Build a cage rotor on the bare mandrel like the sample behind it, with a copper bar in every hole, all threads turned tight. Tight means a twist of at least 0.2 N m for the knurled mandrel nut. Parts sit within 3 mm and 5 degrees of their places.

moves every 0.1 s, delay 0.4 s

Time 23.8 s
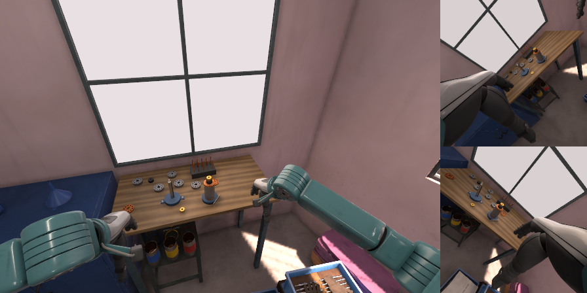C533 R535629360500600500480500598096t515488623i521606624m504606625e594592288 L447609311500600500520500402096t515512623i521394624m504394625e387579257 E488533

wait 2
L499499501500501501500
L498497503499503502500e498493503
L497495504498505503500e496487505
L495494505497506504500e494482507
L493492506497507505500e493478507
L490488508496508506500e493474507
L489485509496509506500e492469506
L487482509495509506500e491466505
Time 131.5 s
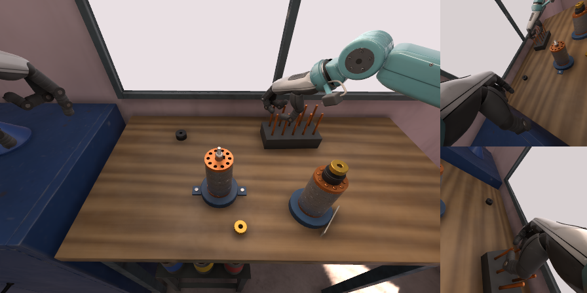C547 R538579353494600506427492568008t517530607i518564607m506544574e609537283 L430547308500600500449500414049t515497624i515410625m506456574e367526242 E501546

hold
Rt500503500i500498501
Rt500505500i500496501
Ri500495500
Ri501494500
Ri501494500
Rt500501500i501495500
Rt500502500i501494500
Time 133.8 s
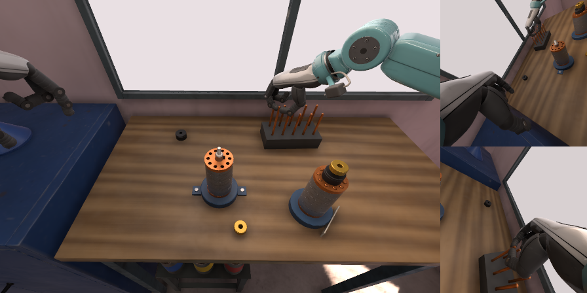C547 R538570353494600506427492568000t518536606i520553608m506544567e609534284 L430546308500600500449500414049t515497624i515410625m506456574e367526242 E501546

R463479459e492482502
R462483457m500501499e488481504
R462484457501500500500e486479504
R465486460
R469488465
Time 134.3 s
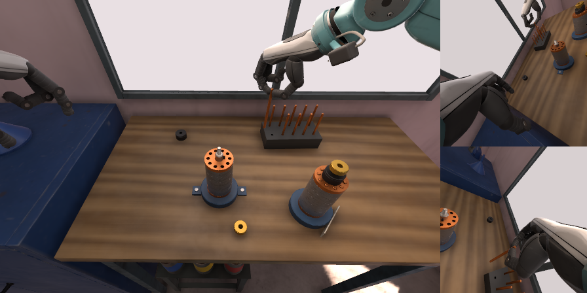C546 R524553337495600506427492568000t518536606i519553608m506544564e606523284 L430546308500600500449500414049t515497624i515410625m506456574e367526242 E501546

R476495474
R485502484
R493505493
R498505497
hold
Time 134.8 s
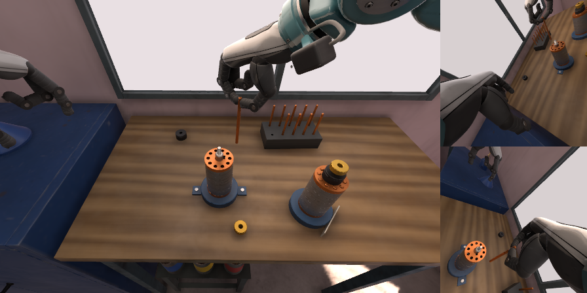C546 R507546317495600507427492568000t518536606i519553608m506545563e598514286 L430546308500600500449500414049t515497624i515410625m506456574e368526242 E501546

hold
hold
hold
hold
hold
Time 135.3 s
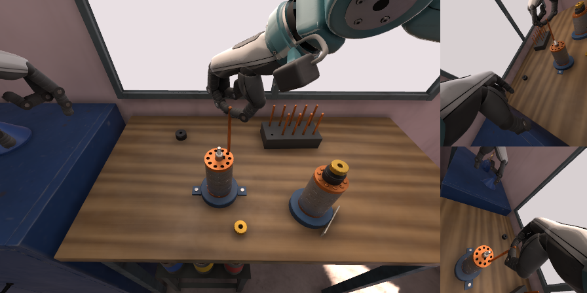C547 R505548315495600507427491568000t518536606i519553608m506545563e597514287 L430546308500600500449500414049t515497624i515410625m506456574e367526242 E501546

R499501501
R499502501
R499503501
R500504500
R500505500
R500505500
R500504500
R500503500
hold
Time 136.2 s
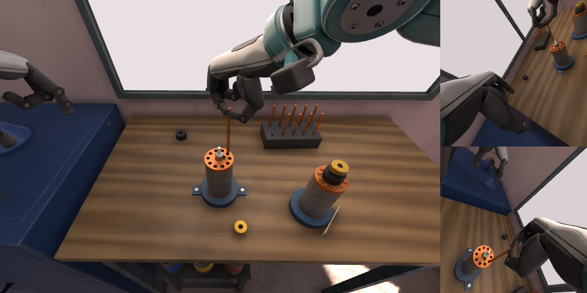C547 R504549316495600507427491568000t518536606i519553608m506545563e597515288 L430546308500600500449500414049t515497624i515410625m506456574e367526242 E501546

hold
hold
R500502500
R500505500t501506497i501494497
R500509500
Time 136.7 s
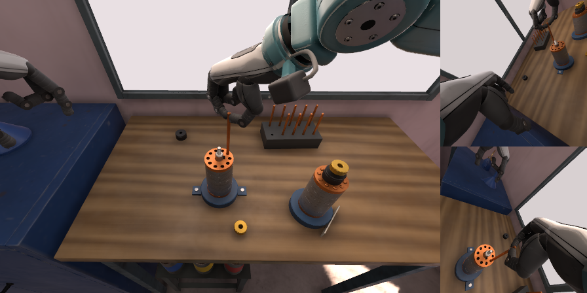C547 R504551316495600507427491568000t518536606i519553608m506545563e597515288 L430546308500600500449500414049t515497624i515410625m506456574e367526242 E501546

R501513500
R501519500
R500523499500500501500
R500527500e502512502
R500528500e501511502
R500525500
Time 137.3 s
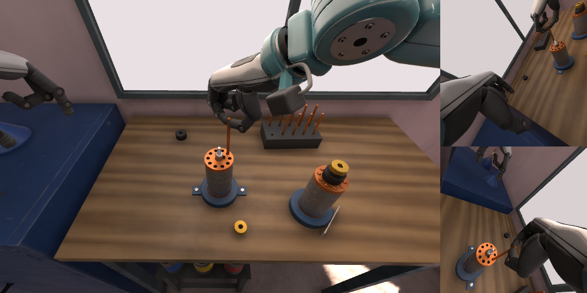C547 R505556316495600507427491568000t518536606i519552608m506545563e598519288 L430546308500600500449500414049t515497624i515410625m506456574e367526242 E501546

R500519500
R500513500
R500507500
R500503500
hold
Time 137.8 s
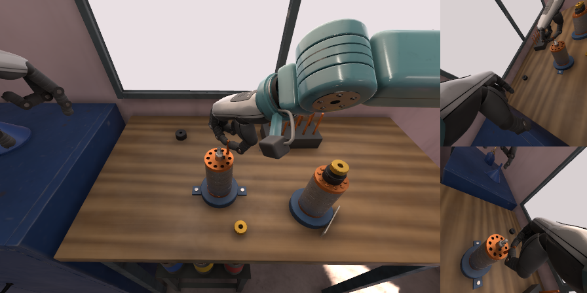C547 R505569316494600507427491568000t518536606i519552608m506545563e599525289 L430546308500600500449500414049t515497624i515410625m506456574e368526242 E501546

hold
hold
R500500500t500503498i500497498
Rt499500500i500499500
Rt500499500i500501500
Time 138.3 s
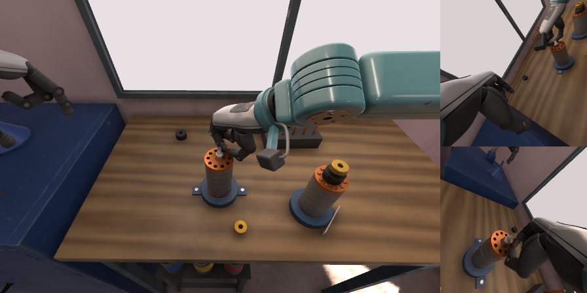C547 R505572316494600507427491568000t518536606i519552608m506545563e599526290 L430546308500600500449500414049t515497624i515410625m506456574e367526242 E501546

R500499500t501498500i500502500
R500497500t501498500i500503500
R501494501t500497500
R504489504t500493501i499509499m500499504
R509485508500499500500t500496500m500498507
R520488518500498500500t500499500i499506500m500499509
R531495528500498500500
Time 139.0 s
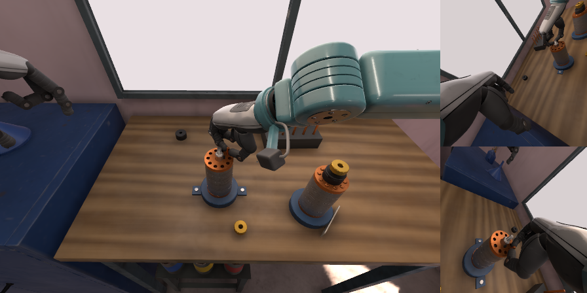C547 R505571316494600507427491568001t518534606i519555608m506545563e599525289 L430546308500600500449500414049t515497624i515410625m506456574e367526242 E501546

R539503536499497500500m500501504
R543507539499497500500m500500502
R544509541500497500500m500500502e516509488
R544509540500497500500e512510491
R542509538500497500500e506511496
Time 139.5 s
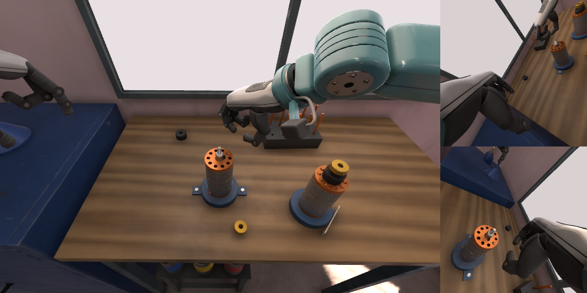C546 R515566325494600507425491566008t518530606i518563608m506543572e607527284 L430546308500600500449500414049t515497624i515410625m506456574e367526242 E501546

R538509534500497499500
R530508527501497499500
R521507520
R512506512
R506503506
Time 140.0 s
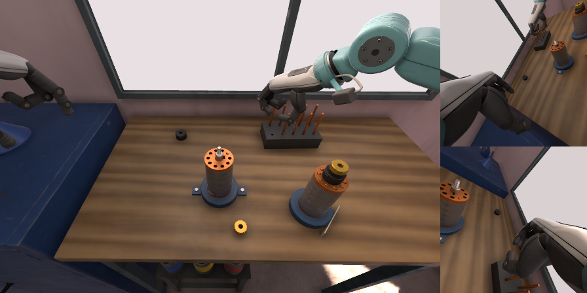C547 R537571346493600505422492562008t518530606i518563608m506543574e612533281 L430546308500600500449500414049t515497624i515410625m506456574e367526242 E501546

hold
hold
hold
hold
hold
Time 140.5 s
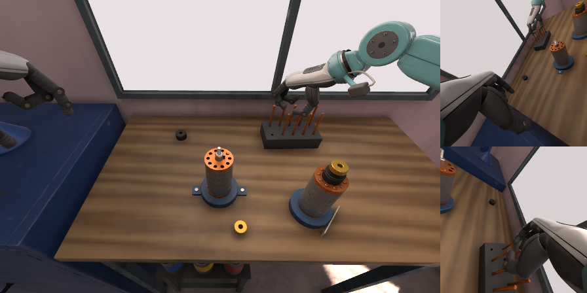C546 R546574354494600505420492560008t518530606i518563608m506543574e612535281 L430546308500600500449500414049t515497624i515410625m506456574e367526242 E501546

hold
R500503500
R500505499
R500510499499499500500
R500512500
R500510500
R500507500
hold
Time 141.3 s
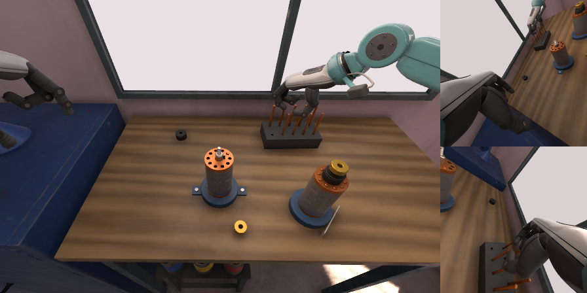C547 R546575353494600505420492560008t518530606i518563608m506543574e612536281 L430546308500600500449500414049t515497624i515410625m506456574e367526242 E501546

hold
hold
Rt500505500i501495500
hold
Ri501495500
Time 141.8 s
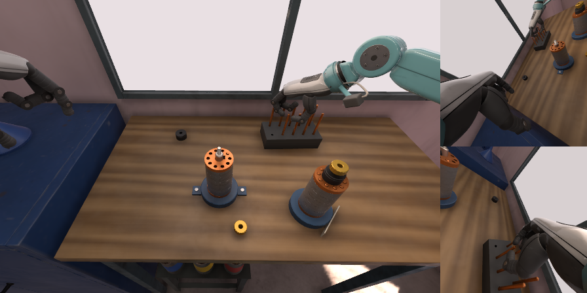C547 R546580353494600505420492559008t518530606i518563608m506543574e612538281 L430546308500600500449500414049t515497624i515410625m506456574e367526242 E501546

Ri500495500
Rt500501500i500495500
Rt500501500i500495500
Rt500502500i501495499
Rt500499499i500499499
Rt500501498i500498498m500500499
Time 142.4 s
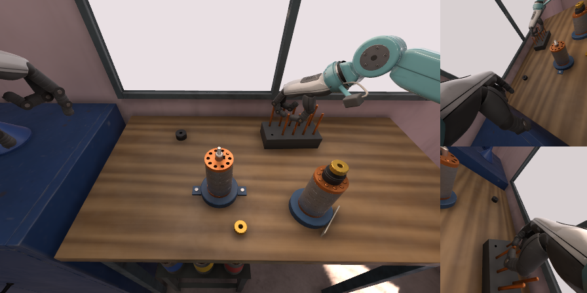C547 R546579353494600505420492559000t518535607i519557608m506543574e612538281 L430546308500600500449500414049t515497624i515410625m506456574e367526242 E501546

Rt501504497i501496497m500500497
R500499500t501505497
R500496500t501505498i501495498m500500497
R500488500m500500497
R499478500m500500497
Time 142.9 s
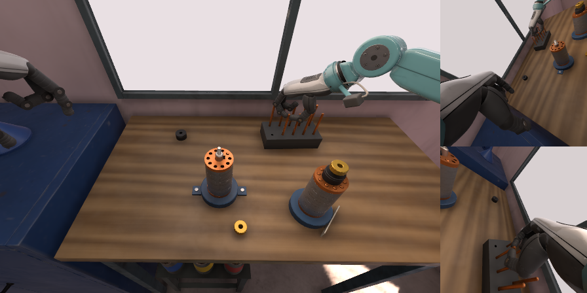C547 R546579353494600505420492559000t518536606i519553607m507543573e612538281 L430546308500600500449500414049t515497624i515410625m506456574e367526242 E501546

R497468498t500505498m500500497e498484501
R493459495t500506498i501495497m500500497e498478499
R484457487
R472462477m500500497
R463470469
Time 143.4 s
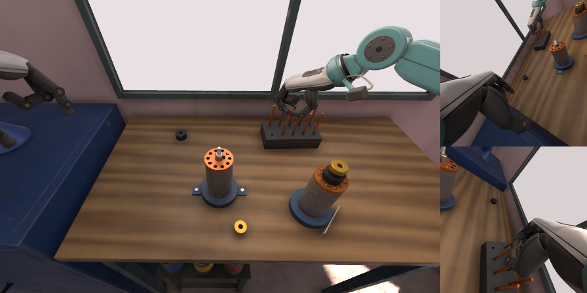C547 R546573353494600505420492559000t518536606i519553608m507543569e611534281 L430546308500600500449500414049t515497624i515410625m506456574e367526242 E501546

R457475465501500500500
R454479463m500501498
R454483462e485479506
R455488464e481478507
R457493466500500500500
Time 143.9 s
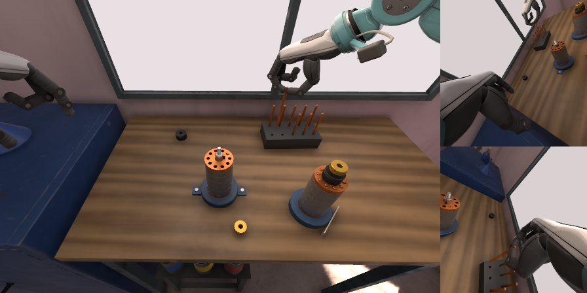C547 R530552340494600506420492559000t518537606i519553608m507543565e608524282 L430547308500600500449500414049t515497624i515410625m506456574e367526242 E501546

R463497470
R472502476
R482504485
R491504492
R496502497
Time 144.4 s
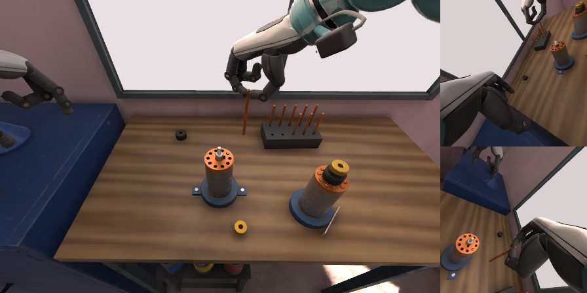C546 R509546323494600507420492559000t517537606i519553608m507544563e599513286 L430546308500600500449500414049t515497624i515410625m506456574e368526242 E501546

hold
hold
hold
hold
hold
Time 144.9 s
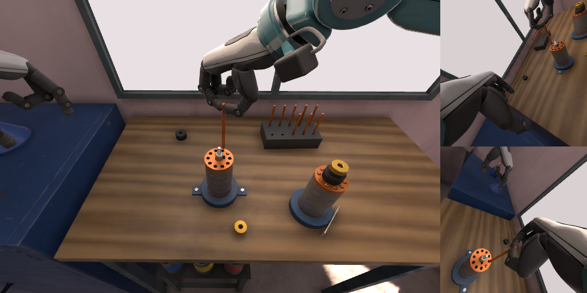C546 R502548317494600506420492559000t517537606i519553608m507544563e595512287 L430546308500600500449500414049t515497624i515410625m506456574e367526242 E501546

hold
R500501500
R500502500
R499503500
R499504500t502505497
R499505500
R500505500
R501504500
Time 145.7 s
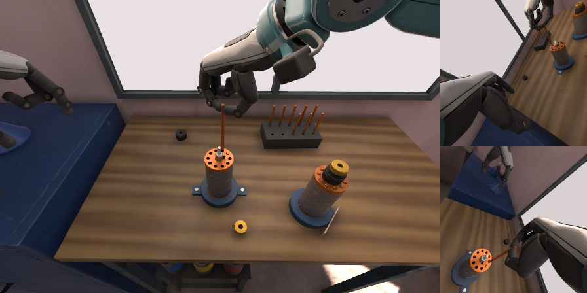C547 R502549317494600506420491559000t517537606i519553608m507544563e595513288 L430546308500600500449500414049t515497624i515410625m506456574e367526242 E501546

R501504500500500499500
hold
hold
hold
R500500501
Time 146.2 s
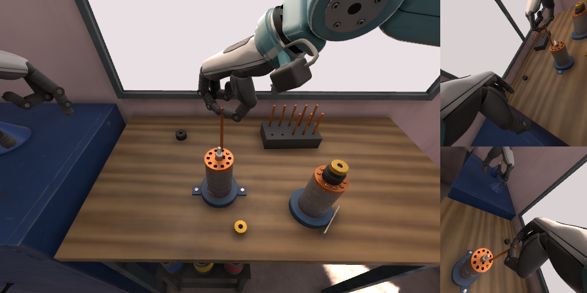C546 R502550317494600506420491559000t519536605i520553607m507544563e595514288 L430546308500600500449500414049t515497624i515410625m506456574e367526242 E501546

R500499501
R500497500
R500496500
hold
hold
hold
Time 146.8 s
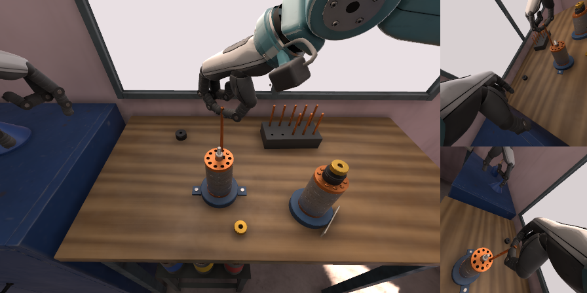C547 R502550317495600506420492559000t519536605i520553607m507544563e595513288 L430546308500600500449500414049t515497624i515410625m506456574e367526242 E501546

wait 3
R500500500501500500500
R500501500502500499500
R501503500
R500505500501500499500
R500505500
R500503500
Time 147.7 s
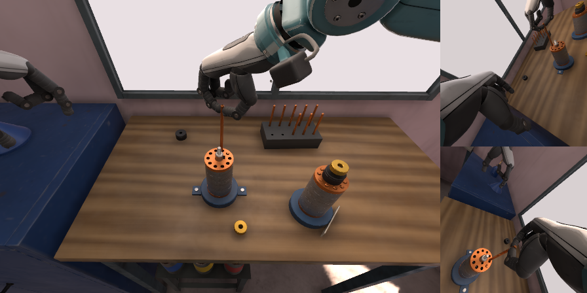C547 R501549317495600507420492559000t519536605i520553607m507544563e595513288 L430546308500600500449500414049t515497624i515410625m506456574e367526242 E501546

hold
hold
R500503500
R500505500t501506498i501494497
R500509500
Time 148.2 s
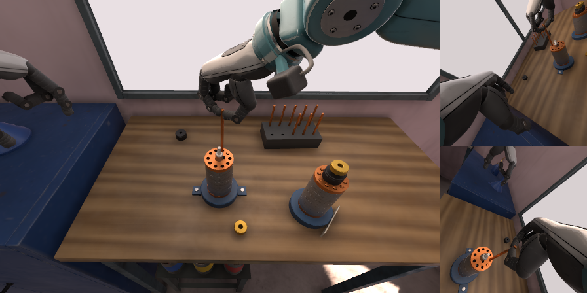C547 R502551318496600509420492559000t519536605i520553607m507544563e595513288 L430546308500600500449500414049t515497624i515410625m506456574e367526242 E501546

R500514500e503503500
R500519500
R500523500
R500527500
R500528500
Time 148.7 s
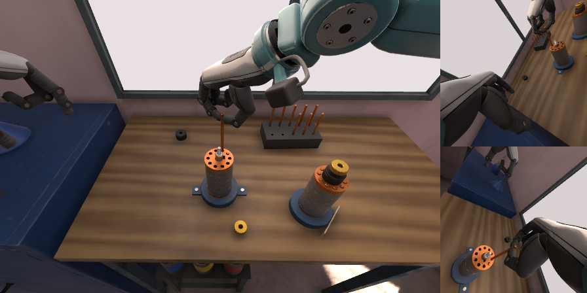C547 R502555318496600509420492559000t519536606i520553608m507544563e595515288 L430546308500600500449500414049t515497624i515410625m506456574e367526242 E501546

R500524500
R500519500
R500513500
R500507500
hold
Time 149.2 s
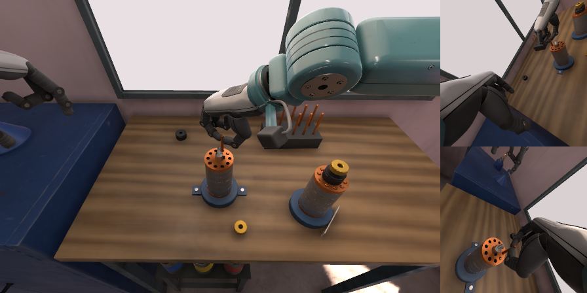C547 R502568318496600509420492559000t519536606i520553608m507544563e596521290 L430546308500600500449500414049t515497624i515410625m506456574e367526242 E501546

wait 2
R500501500t500503499i500497498
Rt500499500i500499500
Ri500501500
R500499500t500498500i500502500
R500496500t500498500i500503500
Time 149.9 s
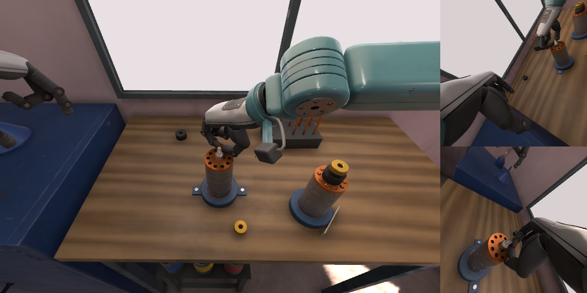C547 R502572318496600509420492559000t519536606i520553608m507544563e596524291 L430546308500600500449500414049t515497624i515410625m506456574e367526242 E501546

R501493500t500497501i500503500
R504488504500501500500t500494500i499509499m500499504
R509485511500503501500t499496500m500500506e504492495
R518489523500506501500t499499500i498506500m500500507e509495493
R528496534499509501500m500500506e514502492
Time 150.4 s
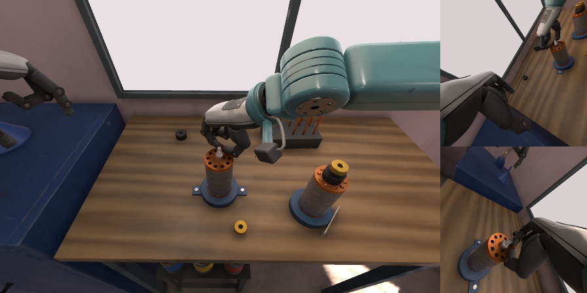C547 R502571318496600509420492559001t519534606i520555608m507544563e596523290 L430546308500600500449500414049t515497624i515410625m506456574e367526242 E501546

R534503543499512501500m500499505e514507493
R538507547499513501500e513510494
R539508548500513501500e509509496
R539509548500513501500m500500501e507508497
R537509545500512501500
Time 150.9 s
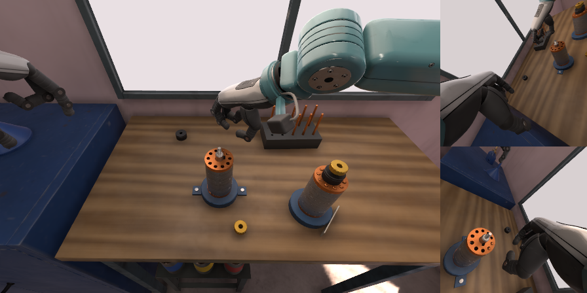C546 R511567329496600508426491567008t518530607i518564608m507544571e602523287 L430547308500600500449500414049t515497624i515410625m506456574e367526242 E501546

R533509541500511500500
R526508533500509500500
R519507524500506500500
R511505514500504500500
R505503506
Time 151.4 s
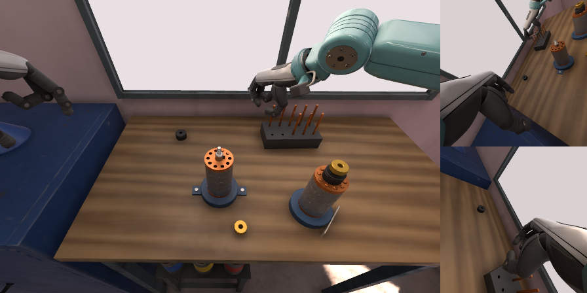C547 R533571356496600508446491583008t518531607i518564608m507543574e604527286 L430546308500600500449500414049t515497624i515410625m506456574e367526242 E501546

R501501502
hold
hold
hold
hold
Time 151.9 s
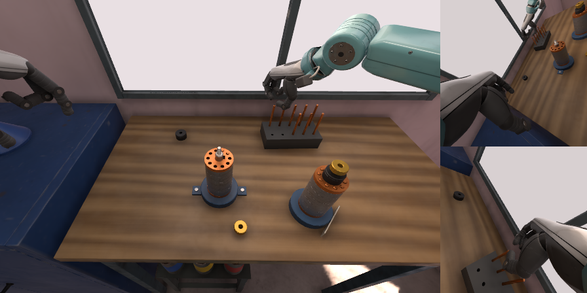C547 R538574363496600507451492587008t518531607i518564608m507543574e604529287 L430546308500600500449500414049t515497624i515410625m506456574e367526242 E501546

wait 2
R501503500
R501505500
R500510500
R500512500
R500511499
R500507499500501501500
R500503500
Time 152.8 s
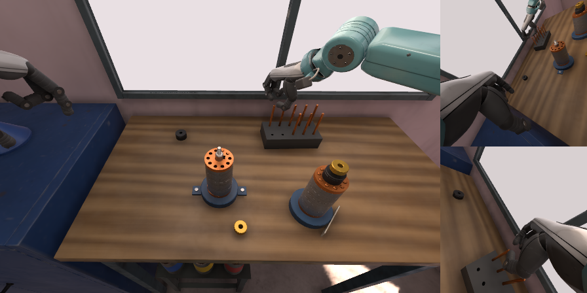C547 R538575363496600508451491587008t518531607i518564608m507543574e604530287 L430546308500600500449500414049t515497624i515410625m506456574e367526242 E501546

hold
hold
Rt500505500i500495500
hold
Ri501495500
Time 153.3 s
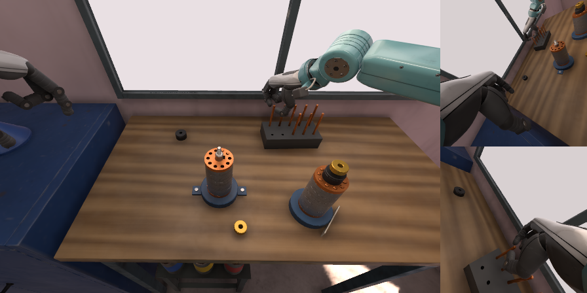C547 R538579363495600508452491587008t518531607i518564608m507543574e604532287 L430546308500600500449500414049t515497624i515410625m506456574e367526242 E501546

Ri501495500
Ri501495500
Rt500501500i500495500
Rt500502500i500495500
Rt500499499i500499499
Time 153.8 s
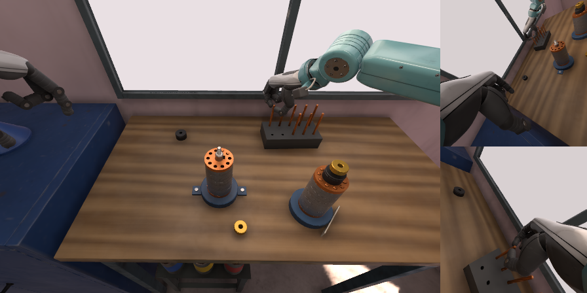C547 R538579363495600508452491587000t518536607i519557608m507543574e604532287 L430546308500600500449500414049t515497624i515410625m506456574e367526242 E501546

Rt500501498i500498498m500500499
Rt501504497i501496497m500500497
Rt501505497i501495497
Rm500500497
R500498500t501505498i501495498m500500497
